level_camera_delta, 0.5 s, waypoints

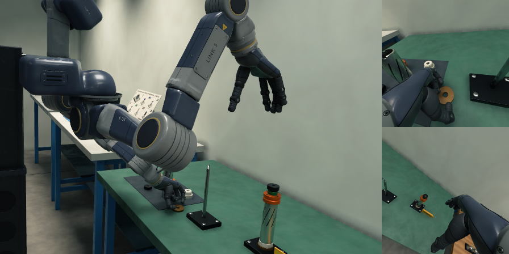R 150 87 770, 0 100 0, 85 0 53, 96, tips 15 -12 123, 21 106 124, 4 106 125, -13 107 122, -28 104 102. L -2 539 1191, 41 88 -22, -47 0 -88, 33, tips 16 -14 109, 15 -80 110, 6 -43 74, -10 -40 66, -21 -39 59. Base. Camera 549, 1 19 98, 100 -8 0

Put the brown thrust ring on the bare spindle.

R500500500 L502518499t500500501i500500500m500500500r500500501l500500500 B500500500
